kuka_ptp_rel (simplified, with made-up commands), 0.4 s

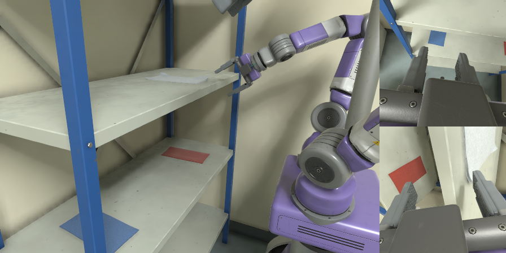R joints 2 -18 34 135 -64 31 -19, 391 -102 1024, 83 2 -56, 56 1 83, 85. L joints -25 -36 -7 84 -29 86 -4, 247 363 1233, 74 -2 -67, -3 -100 0, 43. Torso joints 36. Camera 96 833 1179, 40 -86 -32, -90 -43 2

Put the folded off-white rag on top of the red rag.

R: PTP_REL {A1 3.10, A2 3.24, A3 1.76, A4 -0.74, A5 -6.82, A6 -1.05, A7 5.32}
R: GRIP(87.9)
